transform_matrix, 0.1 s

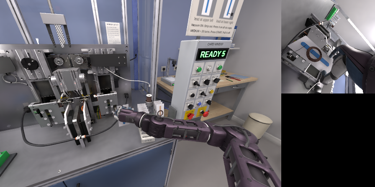R 554 -92 212, 100 0 0, 0 100 0, 31, tips 13 10 94, 13 69 95, 5 37 53, -8 36 48, -18 35 43. Base. Head -20 26. Camera 137 -35 497, 85 -31 -44, -34 -94 0
matrix: 0.003 0.000 1.000 0.554 0.001 1.000 0.000 -0.092 -1.000 0.001 0.003 0.212; gripper: 0.031; thumb: 0.013 0.010 0.094; index: 0.013 0.069 0.095; middle: 0.005 0.037 0.053; ring: -0.008 0.036 0.048; little: -0.018 0.035 0.043
base: 0.000 0.000 0.000
head: -0.350 0.449

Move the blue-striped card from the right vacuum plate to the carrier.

gripper: 0.016; thumb: 0.013 0.012 0.094; index: 0.013 0.065 0.094; middle: 0.005 0.037 0.054; little: -0.018 0.034 0.044
base: -0.001 0.011 0.000
